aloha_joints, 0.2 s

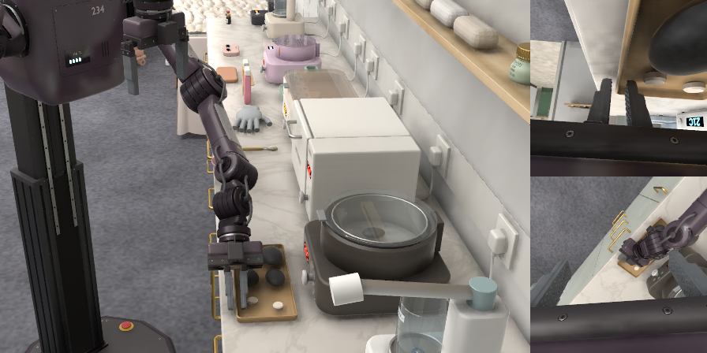R joints 149 13 -132 86 -74 58 150, 500 -111 441, 0 0 -100, 0 100 0, 110. L joints 52 -3 -61 34 -25 -13 42, 695 -111 21, 53 -52 -67, 71 71 1, 15. Torso joints 868. Camera 1432 -926 865, -57 69 -45, 77 64 1
[0.914, -0.058, -1.065, 0.602, -0.436, -0.231, 0.728, 0.14, 2.602, 0.223, -2.296, 1.504, -1.295, 1.009, 2.612, 1.00, 0.868]

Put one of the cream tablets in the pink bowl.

[0.909, -0.047, -1.064, 0.627, -0.438, -0.242, 0.732, 0.14, 2.603, 0.223, -2.296, 1.504, -1.295, 1.009, 2.613, 1.00, 0.868]
